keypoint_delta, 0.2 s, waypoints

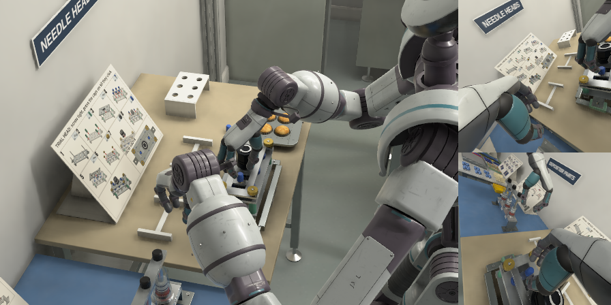R 4 1184 1361, -1 100 0, -91 -1 -42, 32, tips 21 31 153, 34 84 154, 9 84 154. L -154 1145 1157, 0 100 0, 64 0 -77, 38, tips 21 -29 153, 34 -87 154, 9 -87 154. Base. Camera 1349, -2 64 77, 100 3 0

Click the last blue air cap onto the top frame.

R500482500504501502496501498t500500500i500501500m500500500 L500500500497500503503500496t500500500i499500500m500500500 B500500500
